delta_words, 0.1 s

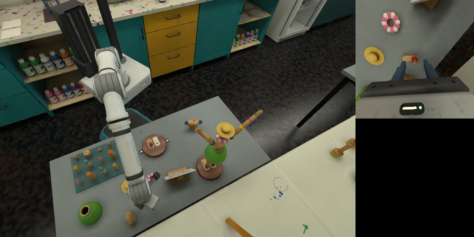R -129 883 160, 0 100 1, 87 0 -49, 47. Base. Camera 1662, 1 82 57, 100 -1 0

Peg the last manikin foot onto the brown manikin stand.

R down 20 tipaway 0 B500500500
